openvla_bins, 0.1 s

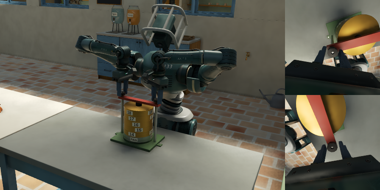R -104 -12 1538, -4 95 32, -57 24 -79, 41. L 69 24 1450, -4 94 33, -52 -30 80, 41. Base. Camera 727, 3 -95 -32

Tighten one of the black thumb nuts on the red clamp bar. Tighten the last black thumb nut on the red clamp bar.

128 128 128 129 88 114 95 127 128 128 130 89 114 94 128 128 128
